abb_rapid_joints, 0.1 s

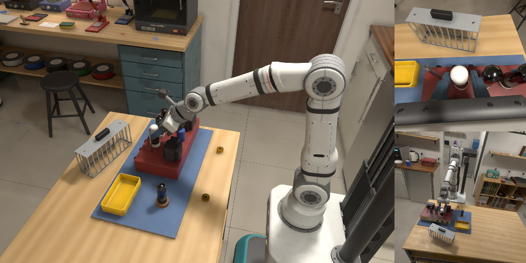R joints 7 5 115 15 18 -20, 619 -49 990, 68 0 -73, 0 -100 0, 38. Torso joints 339. Base. Camera 315 731 1698, 14 -75 -65, -98 -21 2
MoveAbsJ [6.9,4.7,115.2,15.2,18.0,-19.6], vmax, fine, tool0;
g_MoveTo 38.0;
Set_torso [339.4];
Set_base [0.0,0.0,0.0];

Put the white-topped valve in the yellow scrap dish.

MoveAbsJ [7.0,4.7,115.3,15.5,18.0,-19.9], vmax, fine, tool0;
g_MoveTo 16.0;
Set_base [0.2,0.0,0.0];
